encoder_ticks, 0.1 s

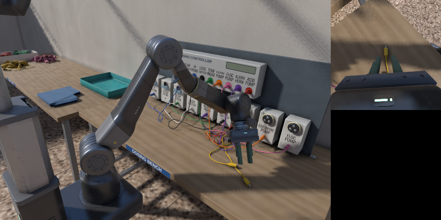R joints 25 43 80 -33 67 115, 470 -379 78, -30 -42 -86, -82 57 1, 30. Torso joints 395. Base. Camera -241 -637 615, 65 63 -43, 70 -71 1
2336,2533,2955,1668,2816,3361,30,395,0,0,2048

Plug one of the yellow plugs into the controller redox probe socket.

2342,2557,2950,1671,2812,3393,30,395,0,0,2048
